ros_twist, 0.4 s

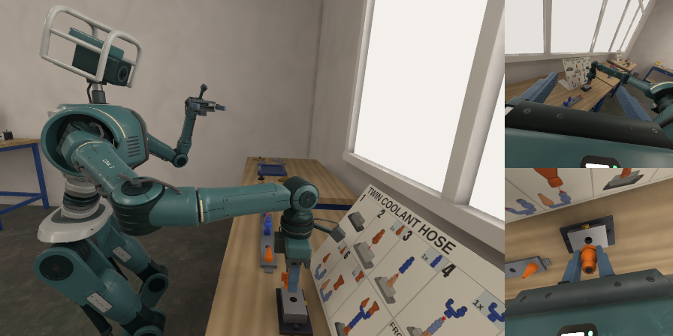R 510 -505 84, -1 0 -100, -31 -95 0, 27. L 409 130 461, 30 -95 -7, -95 -30 4, 110. Base. Camera 285 -912 455, 28 93 -24, 96 -28 3

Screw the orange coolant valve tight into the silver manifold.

right_twist: {linear: {x: 0.017, y: -0.007, z: -0.030}, angular: {x: 0.00, y: 0.00, z: -0.10}}
right_gripper: {position: 0.000}
left_twist: {linear: {x: 0.000, y: 0.000, z: 0.000}, angular: {x: 0.00, y: 0.00, z: 0.00}}
left_gripper: {position: 0.110}
cmd_vel: {linear: {x: 0.000, y: 0.000}, angular: {z: 0.000}}
